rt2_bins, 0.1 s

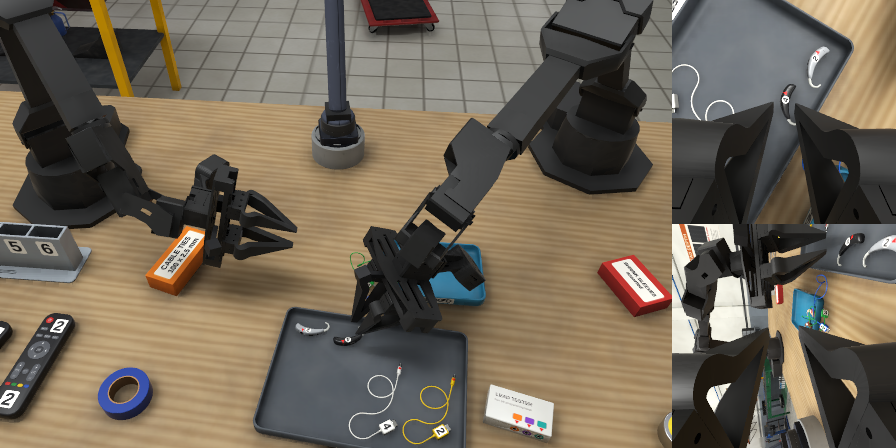R 323 -98 119, 15 96 -25, 5 -26 -96, 26. L 423 -6 47, 10 -47 -88, -98 -20 0, 19. Camera 826 -71 633, -71 6 -71, 9 100 -1

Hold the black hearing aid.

0 128 128 128 128 129 127 155 128 128 128 128 128 128 183
